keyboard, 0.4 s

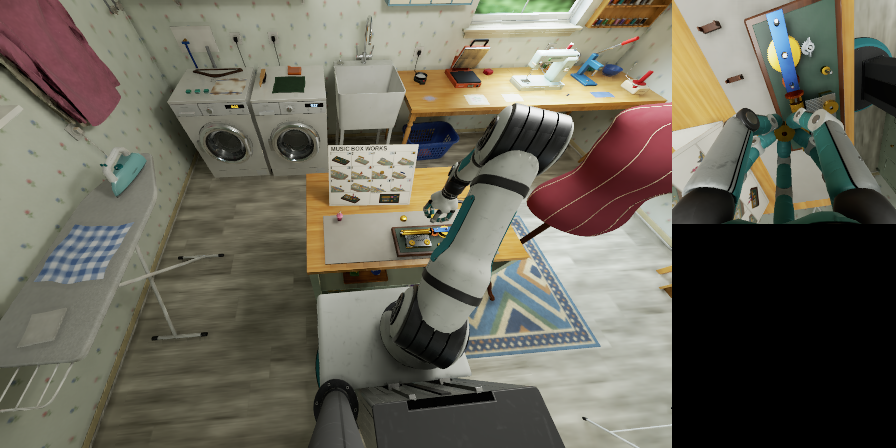R 429 795 546, 0 100 0, -91 0 -41, 19, tips 0 -17 146, 17 -5 147, 11 14 146, -11 15 146, -16 -5 146. Base. Camera 941, 1 84 54, 100 -1 0

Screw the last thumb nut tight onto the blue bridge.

> d97 f19 s13 q11 x15
